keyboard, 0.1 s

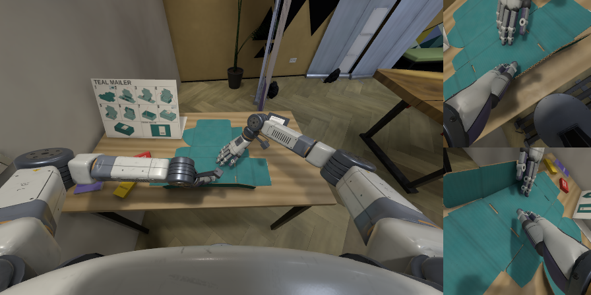R 88 616 413, 17 99 0, -95 16 -28, 31, tips 55 104 74, 27 143 97, 3 156 99, -17 145 97, -40 123 85. L -65 587 217, 14 89 -43, -7 -42 -90, 32, tips 55 -104 75, 27 -143 97, 8 -159 95, -17 -146 96, -40 -123 85. Base. Head 0 52. Camera 1401, 0 78 62, 100 0 0

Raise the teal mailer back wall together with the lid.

R> x15 L> x2 middle -1 1 1
